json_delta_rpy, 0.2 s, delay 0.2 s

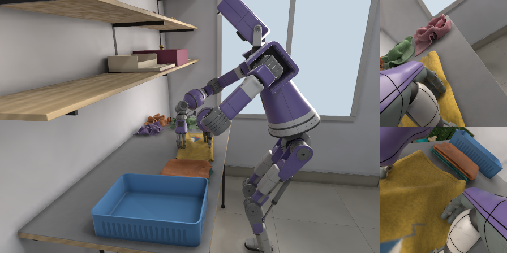R 471 -29 18, 0 0 -100, -9 100 0, 59, tips 15 10 125, 21 83 125, 4 84 125, -12 84 122. L 320 -44 18, 0 0 -100, -9 100 0, 58, tips 14 -10 124, 21 -84 125, 4 -83 125, -12 -84 122. Base. Camera 227 1278 569, 15 -94 -32, -99 -14 -3

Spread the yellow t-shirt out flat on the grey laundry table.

{"right": {"position": {"x": -0.3, "y": -0.6, "z": -0.5}, "grip": 0.49, "thumb": {"thumb_x": 0.0, "thumb_y": 10.0, "thumb_z": -0.6}, "index": {"index_x": 0.0, "index_y": -4.3, "index_z": -1.0}, "middle": {"middle_x": 0.0, "middle_y": -1.2, "middle_z": -1.0}, "ring": {"ring_x": 0.0, "ring_y": -4.0, "ring_z": 0.0}}, "left": {"position": {"x": -0.4, "y": 0.5, "z": -0.5}, "grip": 0.44, "thumb": {"thumb_x": 0.0, "thumb_y": -12.1, "thumb_z": -1.0}, "index": {"index_x": 0.5, "index_y": 5.5, "index_z": 0.0}, "middle": {"middle_x": 0.0, "middle_y": 3.2, "middle_z": -0.1}, "ring": {"ring_x": 0.0, "ring_y": 5.0, "ring_z": 0.0}}}
